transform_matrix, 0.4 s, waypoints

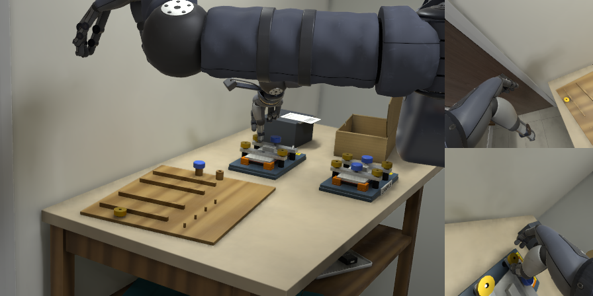R 519 -659 69, 7 -20 -98, 32 -93 21, 41, tips 11 18 124, 24 73 126, 7 74 125, -10 40 66, -21 39 59. L 610 -4 358, 0 0 -100, -100 0 0, 96, tips 15 12 123, 21 -106 124, 4 -106 125, -13 -107 122, -28 -104 102. Base. Camera 72 1142 578, 28 -92 -29, -95 -31 6
right matrix: 0.946 0.318 0.065 0.519 0.325 -0.925 -0.197 -0.659 -0.002 0.207 -0.978 0.069; gripper: 0.041; thumb: 0.011 0.018 0.124; index: 0.024 0.073 0.126; middle: 0.007 0.074 0.125; ring: -0.010 0.040 0.066; little: -0.021 0.039 0.059
left matrix: 0.000 -1.000 0.000 0.610 -1.000 0.000 0.000 -0.004 0.000 0.000 -1.000 0.358; gripper: 0.096; thumb: 0.015 0.012 0.123; index: 0.021 -0.106 0.124; middle: 0.004 -0.106 0.125; ring: -0.013 -0.107 0.122; little: -0.028 -0.104 0.102
base: 0.000 0.000 0.000

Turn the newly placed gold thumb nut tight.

right matrix: 0.947 0.316 0.066 0.543 0.323 -0.926 -0.196 -0.686 0.000 0.207 -0.978 0.068; gripper: 0.037; thumb: 0.018 0.022 0.124
left matrix: 0.000 -1.000 0.000 0.611 -1.000 0.000 0.000 -0.004 0.000 0.000 -1.000 0.358
base: 0.000 0.000 0.001
